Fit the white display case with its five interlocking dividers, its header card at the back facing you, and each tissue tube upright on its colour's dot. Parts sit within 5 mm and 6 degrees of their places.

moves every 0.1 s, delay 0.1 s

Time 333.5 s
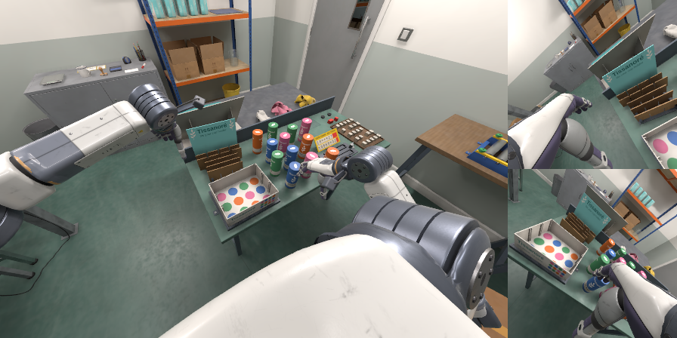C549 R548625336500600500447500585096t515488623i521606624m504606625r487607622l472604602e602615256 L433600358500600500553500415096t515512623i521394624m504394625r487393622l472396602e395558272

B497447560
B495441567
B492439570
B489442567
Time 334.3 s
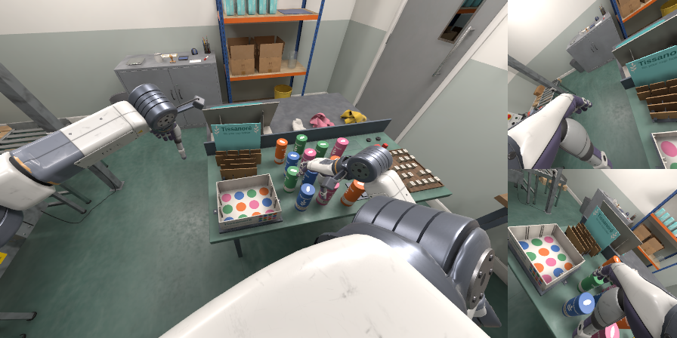C550 R547626335500600500447500585096t515488623i521606624m504606625r487607622l472604602e599615255 L432599358500600500553500415096t515512623i521394624m504394625r487393622l472396602e392558271

hold
hold
hold
hold
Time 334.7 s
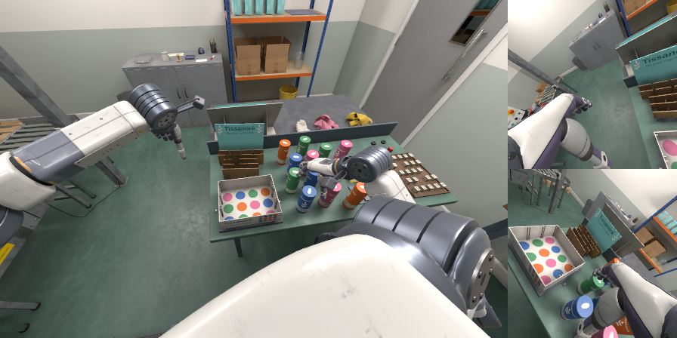C550 R547625335500600500447500585096t515488623i521606624m504606625r487607622l472604602e601615255 L432600358500600500553500415096t515512623i521394624m504394625r487393622l472396602e394558272

hold
hold
hold
hold
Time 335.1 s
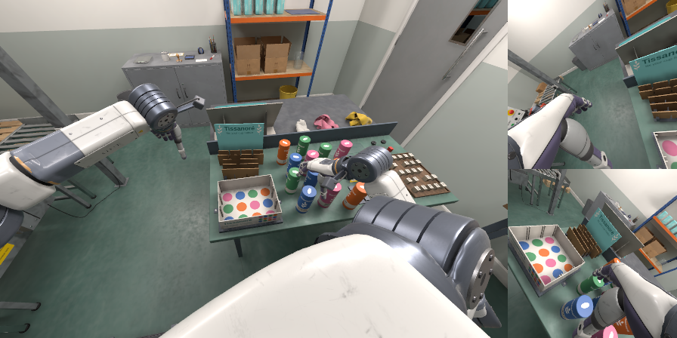C550 R547626335500600500447500585096t515488623i521606624m504606625r487607622l472604602e600615255 L432600358500600500553500415096t515512623i521394624m504394625r487393622l472396602e393558271

hold
hold
hold
hold
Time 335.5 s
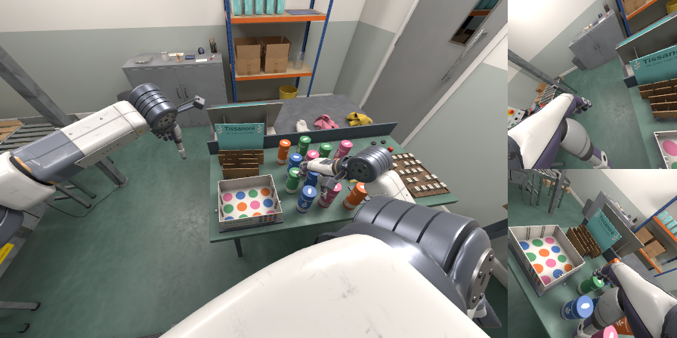C550 R547626335500600500447500585096t515488623i521606624m504606625r487607622l472604602e601615255 L432600358500600500553500415096t515512623i521394624m504394625r487393622l472396602e393558271

Ri501500500r500492501l500499501
Ri502500500m501500500r500462496l502480507
Rm502500500r502437471l505448498
Ri502500500m502500500r502448450l507438471
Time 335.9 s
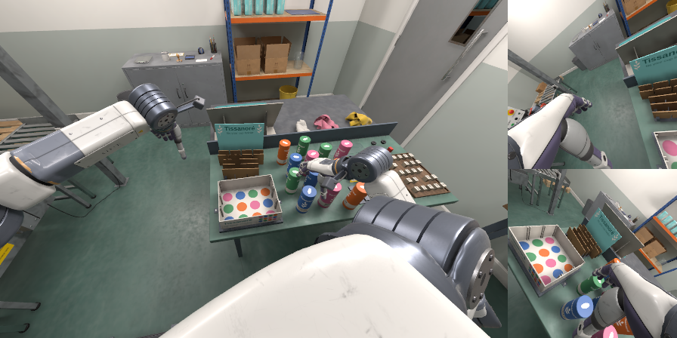C550 R547625335500600500447500585096t515488623i523605624m505606625r488565615l474579609e601615255 L432600358500600500553500415096t515512623i521394624m504394625r487393622l472396602e394558271

Rr502475452l505460452
Rr501496474l502487464
Rl500501483
hold
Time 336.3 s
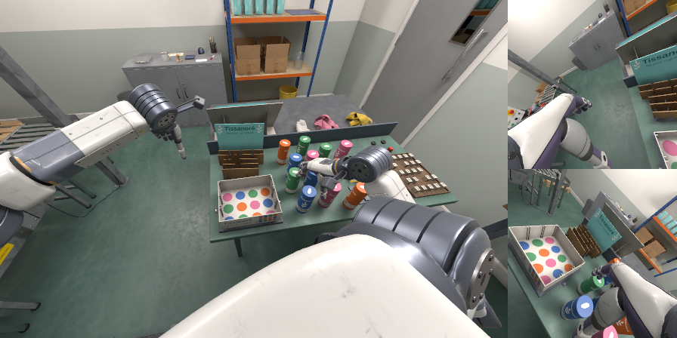C550 R547625335500600500447500585096t515488623i524605624m506606625r490540568l478538563e601615255 L432600358500600500553500415096t515512623i521394624m504394625r487393622l472396602e393558271

R496502504500501500500t500511501i500485501m500488500r500500498l500501497 L494500499
R490504511501502500500t500512501 L482500497
R482508521501504500500t500514501i500488500m500488500 L467500495
R474511529501506500500t500512500i500489500m500488500 L455500493
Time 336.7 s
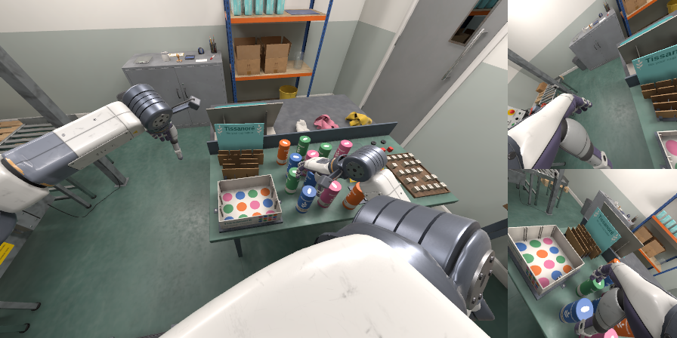C550 R543627339500600501450499586077t515500624i524590625m506594625r490540566l478539560e599617260 L426599357500600500553500415096t515512623i521394624m504394625r487393622l472396602e389558268

R469513533501507501500t500512500i500488500m500488500 L448501492
R468513535502507501500t500512500i500488500m500488500 L445501492
R469513535502507500500t500511500i500488500m500488500 L446500491
R469513536502507500500t500510500i500488500m500488500 L447499491
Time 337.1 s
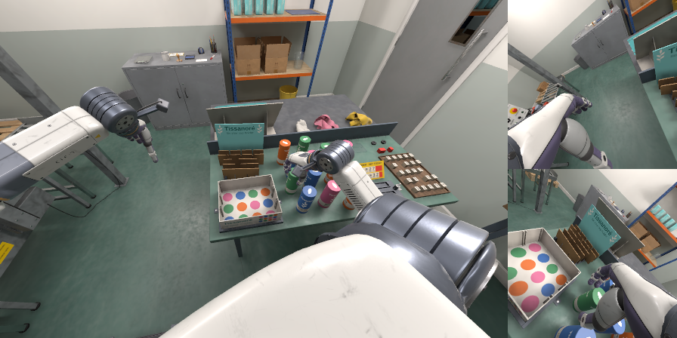C550 R532633353500600502458498591047t515515625i524575626m506579625r490540566l478539560e593621276 L405600354500600500553500415096t515512623i521394624m504394625r487393622l472396602e380558258

R468514535502507501500t500509500i500487500m500488500 L453500492
R468514535502507501500t500510500i500494500m500488500e465514528 L463501494
R468514535502507501500t500510500i500495500m500495500 L476500496
R468514536502507501500t500504500m500495500 L488500498
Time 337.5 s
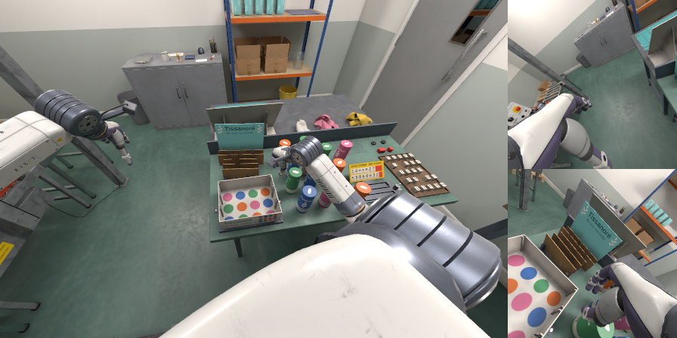C550 R519638368499600504467496594023t515527625i524564626m506565626r490540566l478539560e580626289 L389600351500600500553500415096t515512623i521394624m504394625r487393622l472396602e375558251

R469514535503507500500t500504500 L497500500
R469514535503507500500t500506499i499496499m500496499
R469514535502507501500t500503500i500500499m500499500
R468514536502507501500i500501500
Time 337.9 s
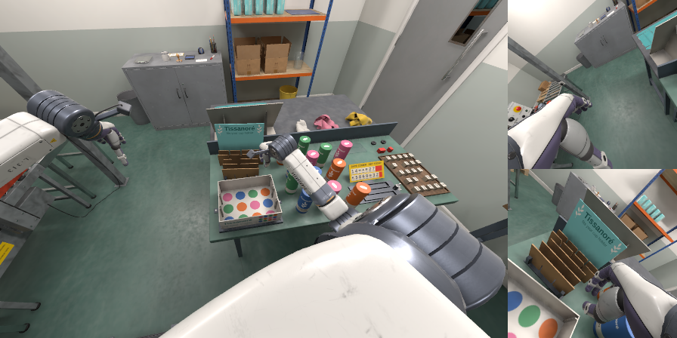C550 R506644382499600507477493597014t515532624i523560625m506561625r490540566l478539560e565629299 L388600351500600500553500415096t515512623i521394624m504394625r487393622l472396602e375558251

R468514535502507501500
R468514535502507501500
R468514535502508501500
R469514536502508500500
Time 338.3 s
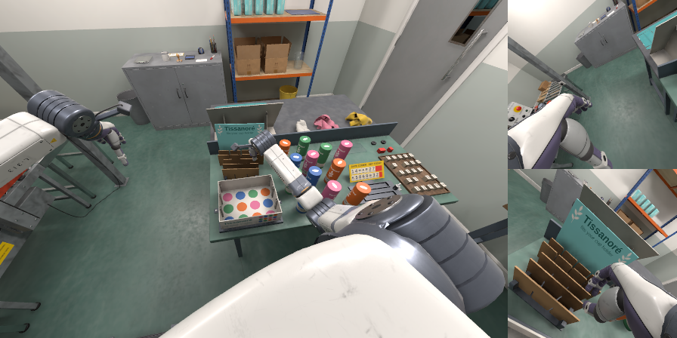C550 R493649397499600509487491599016t515531625i524563626m506562626r490540566l478539560e549628307 L388600351500600500553500415096t515512623i521394624m504394625r487393622l472396602e375558251

R469514535502507500500
R469514534502507501500
R474514528502506501500
R483514520
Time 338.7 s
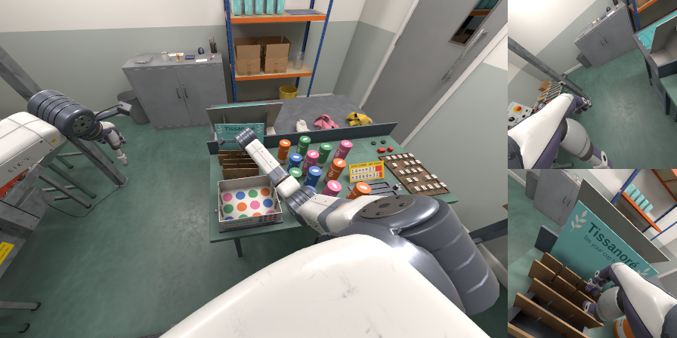C550 R482655410500599511496489599016t515531625i524563626m506562626r490540566l478539560e533622315 L388600351500600500553500415096t515512623i521394624m504394625r487393622l472396602e375558251

R492511512501502500500
R498506505
hold
hold
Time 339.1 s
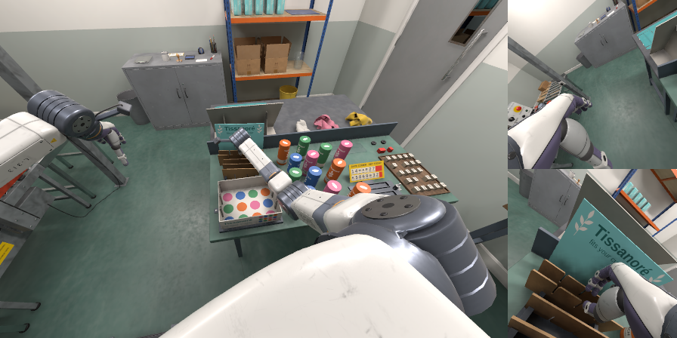C550 R479657413500599512497488599016t515531625i524563626m506562626r490540566l478539560e530621316 L388600351500600500553500415096t515512623i521394624m504394625r487393622l472396602e375558251

hold
hold
R500510499
R500519499500501501500
R500524498
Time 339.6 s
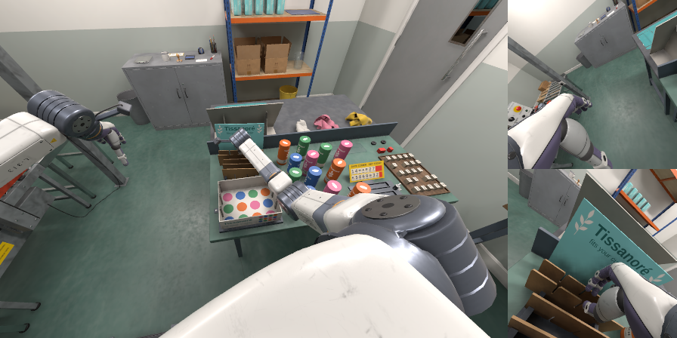C550 R479660413500599512498488599016t515531625i524563626m506562626r490540566l478539560e530621316 L388600351500600500553500415096t515512623i521394624m504394625r487393622l472396602e375558251

R500520499
R500513500
hold
Rm500503500
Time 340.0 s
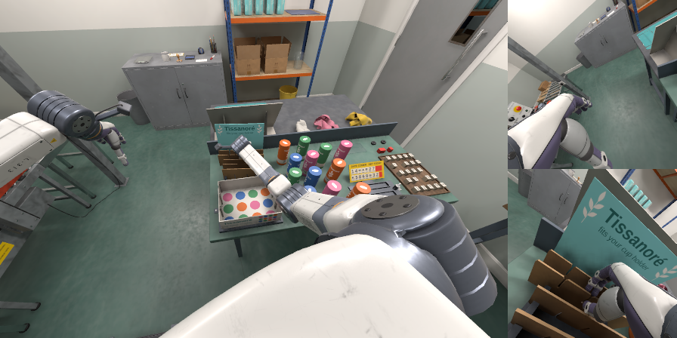C550 R479666413499599512498488599014t515532625i524563626m506560625r490540566l478539560e529622315 L388600351500600500553500415096t515512623i521394624m504394625r487393622l472396602e375558251

R500502501t500505500i500494500m500496501
Rm500497501
R500502501t500506500i500494500m500496501
Rt500505500i500494500m500494500
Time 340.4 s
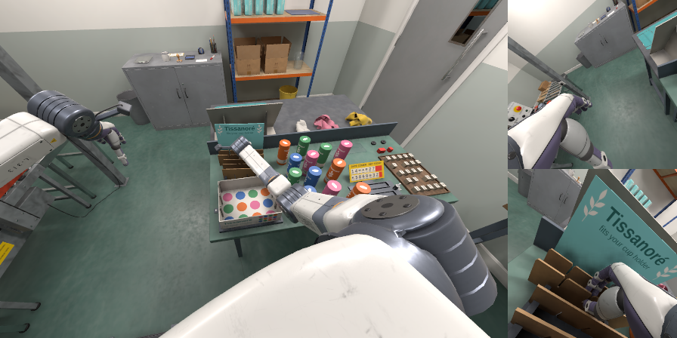C550 R479667413499599512499488599006t515536625i524558626m506557626r490540566l478539560e529622315 L388600351500600500553500415096t515512623i521394624m504394625r487393622l472396602e375558251

Rt500505500i500494500m500494500
Rt500505499i500495499
Rt500505498i499498499m500498498
Rt501510496i499497498m500497497r500501498l501500497
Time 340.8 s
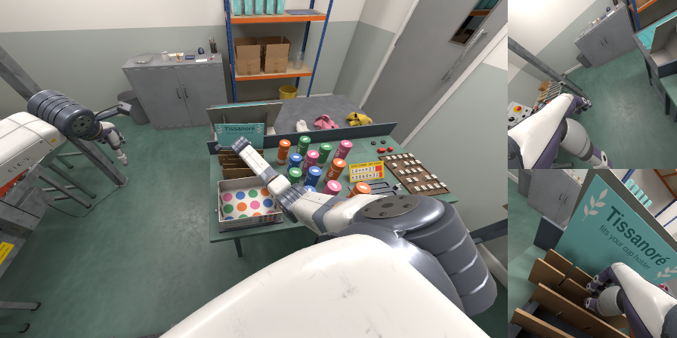C550 R479667413499599512498488599000t515538625i524553626m506553627r490540566l478539560e529622315 L388600351500600500553500415096t515512623i521394624m504394625r487393622l472396602e375558251

Rt501512496i498496498m500496497r500500497
Ri499495498m500494497r500500497
Rr500500497l501501497
Rr500500497
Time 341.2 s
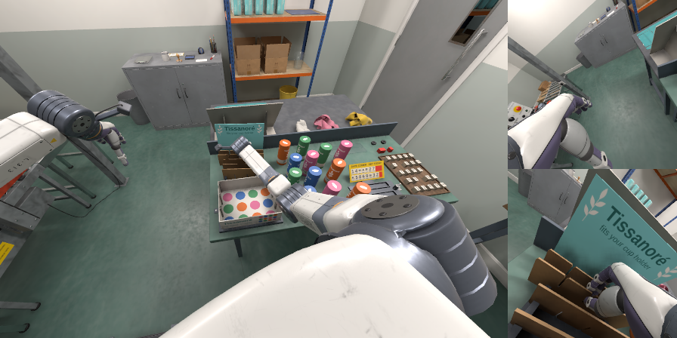C550 R479667413499599512498488599000t515540624i524553625m507553625r490540563l479539557e529622315 L388600351500600500553500415096t515512623i521394624m504394625r487393622l472396602e375558251

Rr500500497l500500498
Rr500500497l500500498
hold
Rr500501498l500501498
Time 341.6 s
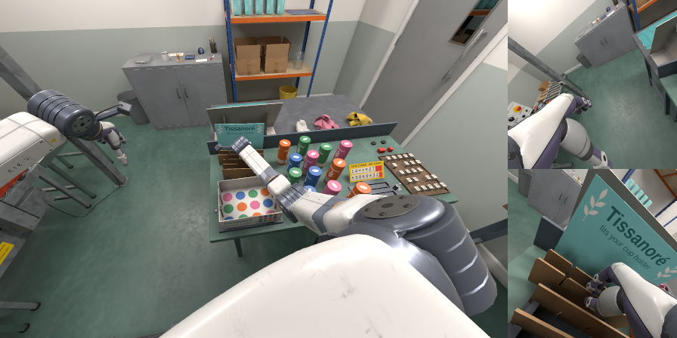C550 R479667413499599512498488599000t515540624i524553625m507553625r490540559l479540553e529622315 L388600351500600500553500415096t515512623i521394624m504394625r487393622l472396602e375558251

hold
hold
Rr500501499l500501499
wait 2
R500488500t502510496r499501499
R500474500
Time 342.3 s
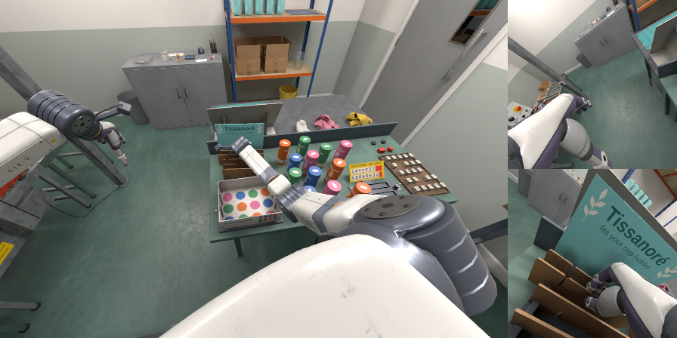C550 R479666413499599512498488599000t515540624i524553625m507553625r490542557l478542551e529622315 L388600351500600500553500415096t515512623i521394624m504394625r487393622l472396602e375558251

R500458499
R501451497
R501448492e506496507
R502452485
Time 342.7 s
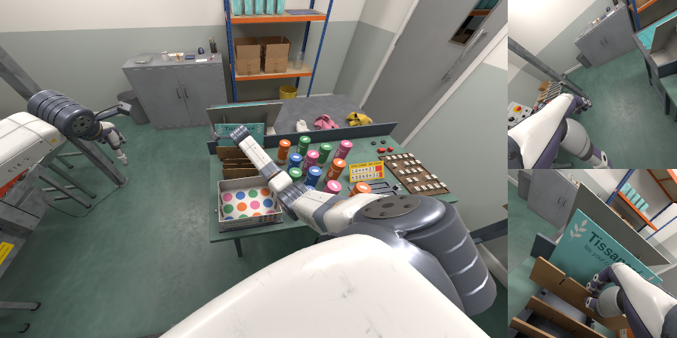C550 R479647412499599513499487599000t516540624i524553625m507553625r490542556l478542551e531620317 L388600351500600500553500415096t515512623i521394624m504394625r487393622l472396602e375558251

R505467469500498500500
R508484455499497500500
R510497445499497499500
R510500444500497500500
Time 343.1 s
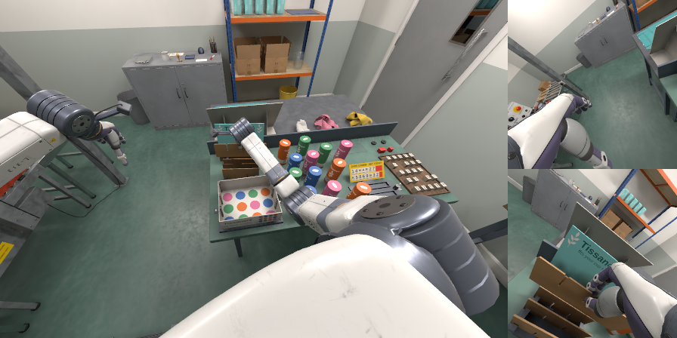C550 R482638396499599513495487599000t516540624i524553625m507553625r490542556l478542551e537626310 L388599351500600500553500415096t515512623i521394624m504394625r487393622l472396602e375558251

R510503444500497500500
R510503444499497500500
R509502443499497499500
R509502443499497500500e522512468
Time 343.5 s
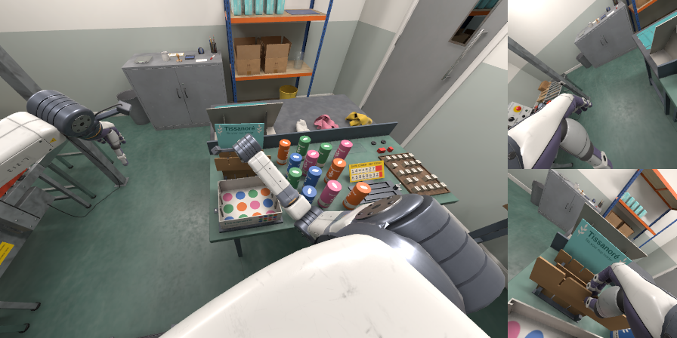C550 R486638373498599513491487599000t516540624i524553625m507553625r490542556l478542551e545633296 L388599351500600500553500415096t515512623i521394624m504394625r487393622l472396602e375558251

R509502444499497500500
R510503444499497500500
R510502444
R509503447500498500500
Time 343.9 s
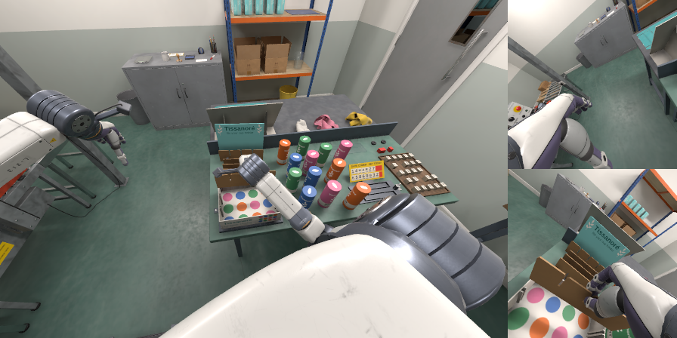C550 R489639351498599513488487598000t516540624i524553625m507553625r490542556l478542551e554637283 L388599351500600500553500415096t515512623i521394624m504394625r487393622l472396602e375558251

R506509459500498500500
R504514474499498499500
R502512488
R501506497
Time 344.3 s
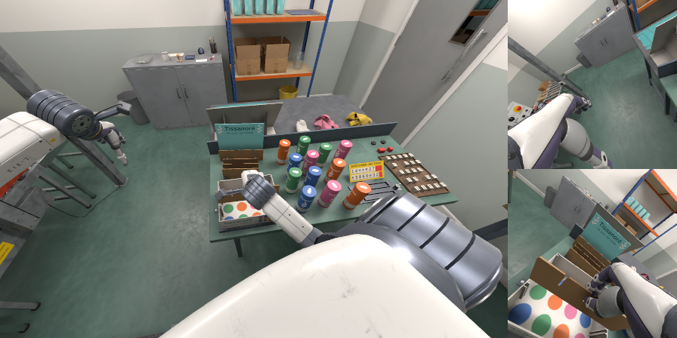C550 R491642339498599512485488598000t516540624i524553625m507553625r490542556l478542551e559638273 L388599351500600500553500415096t515512623i521394624m504394625r487393622l472396602e375558251

hold
hold
hold
hold
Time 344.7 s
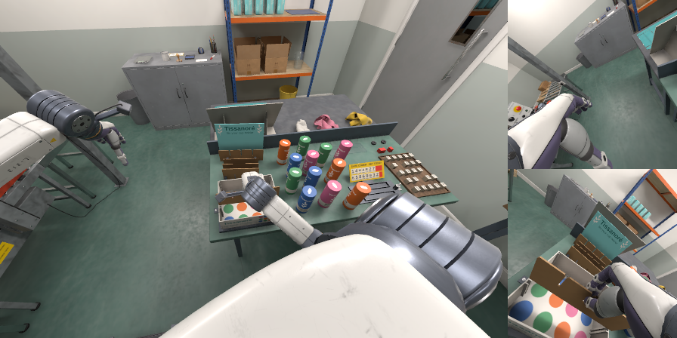C550 R491643339498599512485488598000t516540624i524553625m507553625r490542556l478542551e559638273 L388599351500600500553500415096t515512623i521394624m504394625r487393622l472396602e375558251

hold
R500504500500499501500
R500508500501498501500
R501510500
R501508500
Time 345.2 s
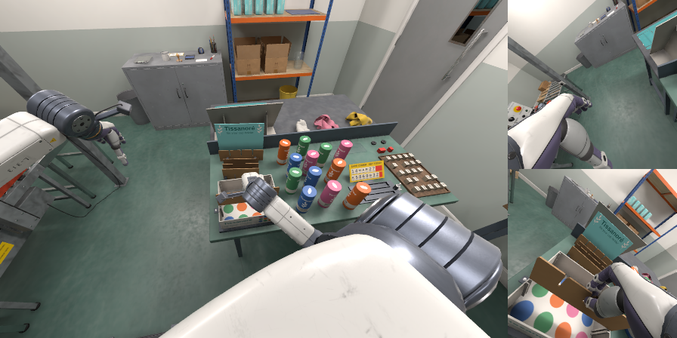C550 R491645339497599513484487598000t516540624i524553625m507553625r490542556l478542551e562637271 L388599351500600500553500415096t515512623i521394624m504394625r487393622l472396602e375558251

R500505500500499500500
R500502500
R500501500
hold
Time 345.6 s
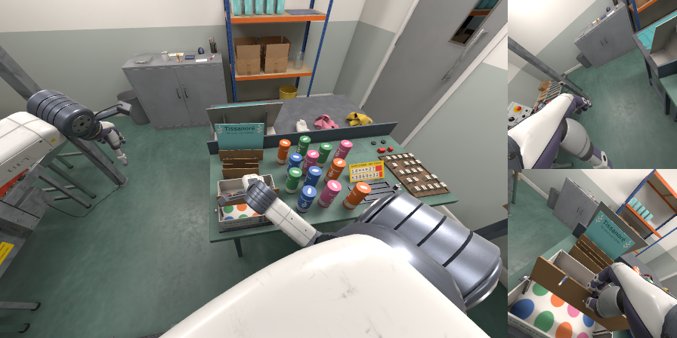C550 R491647339497599513483487598000t516540624i524553625m507553625r490542556l478542551e563637271 L388599351500600500553500415096t515512623i521394624m504394625r487393622l472396602e375558251

hold
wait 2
R500503500e504498501
R500505500
R500507500500499500500
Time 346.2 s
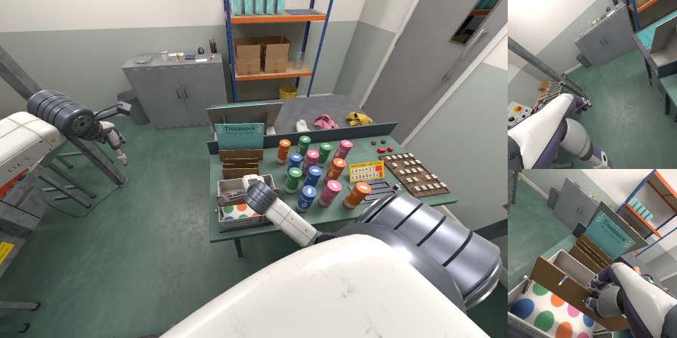C550 R491648339497599513483487598000t516540624i524553625m507553625r490542556l478542551e563637271 L388600351500600500553500415096t515512623i521394624m504394625r487393622l472396602e375558251

R500508500
hold
R499504500
hold
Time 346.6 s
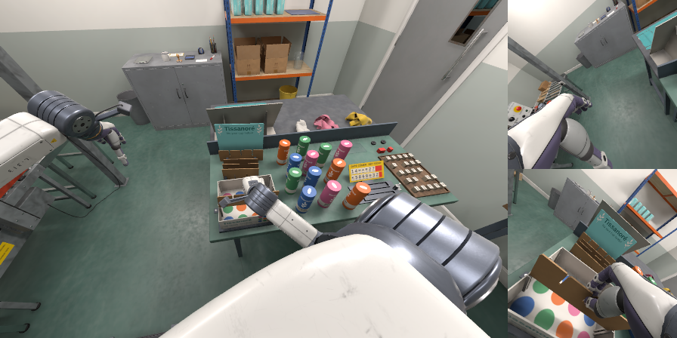C550 R492650339497599513482487598000t515540624i524553625m507553625r490542556l478542551e564637270 L388600351500600500553500415096t515512623i521394624m504394625r487393622l472396602e375559251

hold
hold
Re506498510
R498501499e518491527
Re526484542
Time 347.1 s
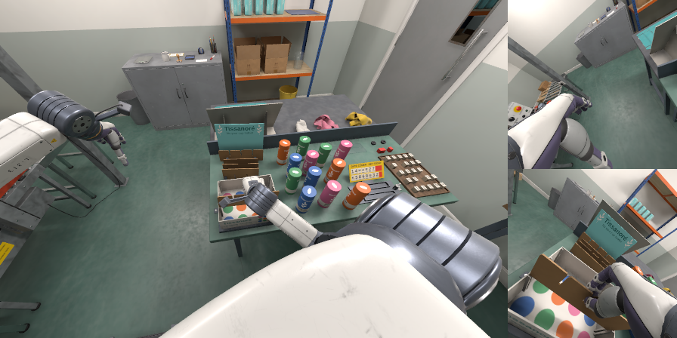C550 R491649339497599513482487598000t515540624i524553625m507553625r490542556l478542551e567635275 L388600351500600500553500415096t515512623i521394624m504394625r487393622l472396602e375558251

Re526479548
Re523476548
Re519474547
Re515472545
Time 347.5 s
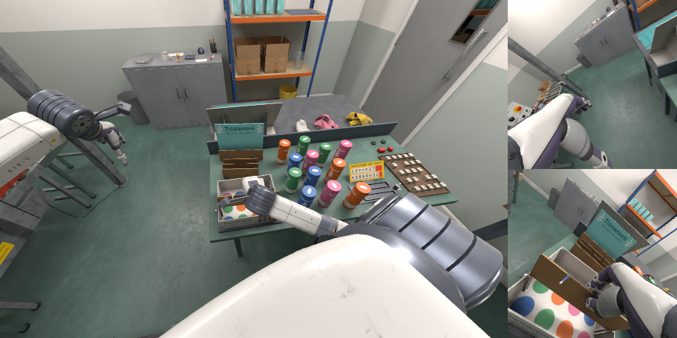C550 R491649339497599513482486597000t515540624i524553625m507553625r490542556l478542551e577626293 L388599351500600500553500415096t515512623i521394624m504394625r487393622l472396602e374558251

Re511472543
Re508471540
Re505470538
Re502470536
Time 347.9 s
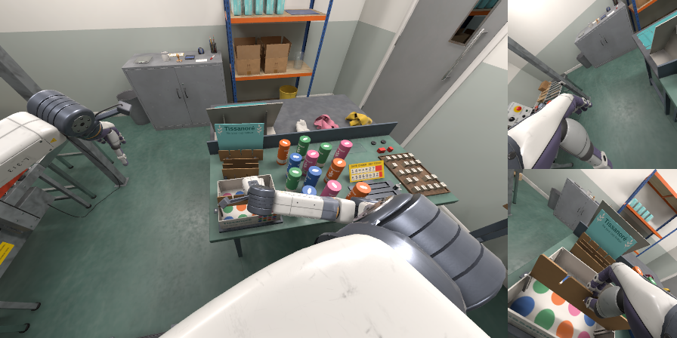C550 R491649339497599513482486597000t515540624i524553625m507553625r490542556l478542551e580615309 L388599351500600500553500415096t515512623i521394624m504394625r487393622l472396602e374558251

Re499470534
Re497471531
Re496471528
Re494472526
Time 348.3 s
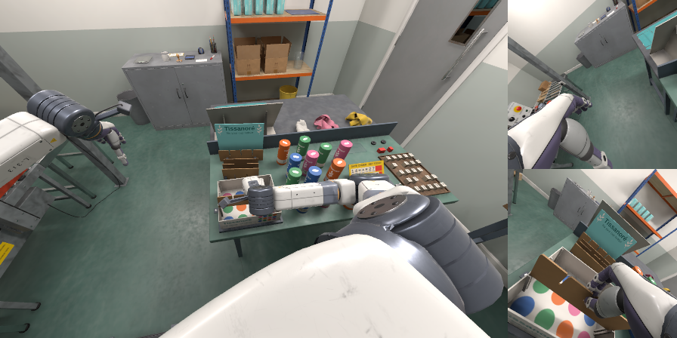C550 R491650339497599513482486597000t515540624i524553625m507553625r490542556l478542551e580603321 L388599351500600500553500415096t515512623i521394624m504394625r487393622l472396602e375558251

Re492473525
Re491473524
R499501500e491476520
Re494484512
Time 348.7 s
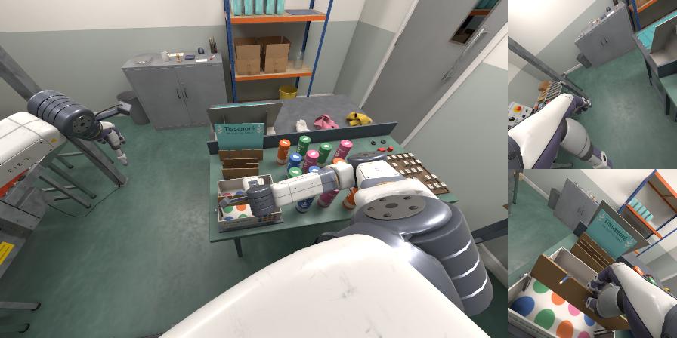C550 R491649339497599513482487597000t515540624i524553625m507553625r490542556l478542551e577593330 L388599351500600500553500415096t515512623i521394624m504394625r487393622l472396602e375558251

hold
Rt503511497i499496499r500501499
hold
hold
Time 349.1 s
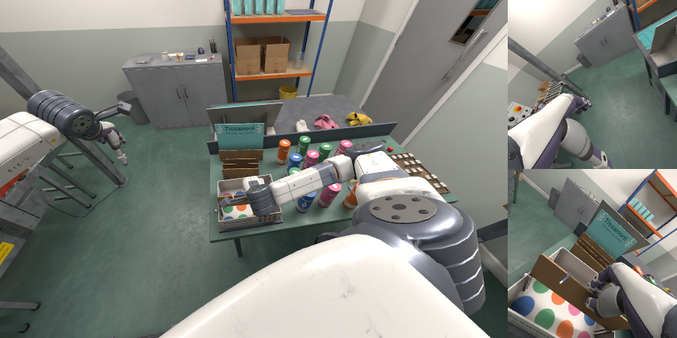C550 R492650339497599513482487598000t516540624i524553626m507553625r490543556l478542551e577591331 L388599351500600500553500415096t515512623i521394624m504394625r487393622l472396602e375558251

R498500500t502508498i499497499m499496498
R497496500t501503499i500499499m500498499
R497483500t500499500i500501500m500501500
R497471504500501499500t500497500i500503500m500503500
R496470519502502500500t500495500i500505500m500505500
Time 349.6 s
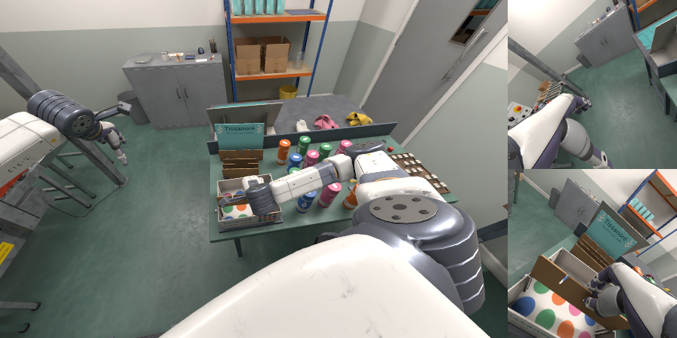C550 R491646339497599512482487598001t516538625i525555626m507554626r490543556l478542551e577590332 L388600351500600500553500415096t515512623i521394624m504394625r487393622l472396602e375558251

R495479535504502500500t500494500i500506500m500506500r500499502l500500502
R493494549506503501500t500497500r500498506l501498505e498490506
R491505555507503501500i499502500r500499504l500499503e494495505
R490512557507503501500l501498505e491500504
